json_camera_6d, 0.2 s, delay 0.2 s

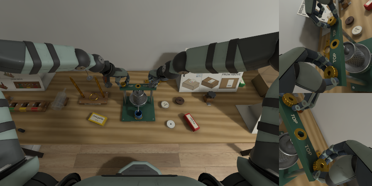R 73 -50 626, 0 59 81, -38 -75 55, 22, tips 12 22 104, 20 56 105, 5 56 105, -8 34 49. L -87 -49 625, 0 59 81, -81 47 -35, 22, tips 13 -21 104, 20 -56 105, 5 -56 105, -8 -34 49. Base. Head 0 54. Camera 694, 0 -59 -81
{"right": {"position": [0.073, -0.050, 0.626], "rotation": [-0.926, 0.307, -0.221, -0.378, -0.746, 0.548], "gripper": 0.022, "thumb": [0.012, 0.022, 0.104], "index": [0.020, 0.056, 0.105], "middle": [0.005, 0.056, 0.105], "ring": [-0.008, 0.034, 0.049]}, "left": {"position": [-0.087, -0.049, 0.625], "rotation": [0.587, 0.654, -0.478, -0.809, 0.472, -0.349], "gripper": 0.022, "thumb": [0.013, -0.021, 0.104], "index": [0.020, -0.056, 0.105], "middle": [0.005, -0.056, 0.105], "ring": [-0.008, -0.034, 0.049]}, "base": [0.000, 0.000, 0.000], "head": [0.000, 0.943]}

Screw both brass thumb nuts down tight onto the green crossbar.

{"right": {"position": [0.073, -0.051, 0.627], "rotation": [-0.878, -0.383, 0.288, 0.479, -0.710, 0.515], "gripper": 0.008, "thumb": [0.015, 0.040, 0.098], "index": [0.018, 0.048, 0.103], "middle": [0.005, 0.048, 0.102], "ring": [-0.008, 0.035, 0.048]}, "left": {"position": [-0.087, -0.049, 0.626], "rotation": [-0.261, 0.784, -0.564, -0.965, -0.212, 0.153], "gripper": 0.008, "thumb": [0.012, -0.035, 0.100], "index": [0.019, -0.049, 0.104], "middle": [0.005, -0.049, 0.103], "ring": [-0.008, -0.035, 0.048]}, "base": [0.000, 0.000, 0.000], "head": [0.001, 0.940]}
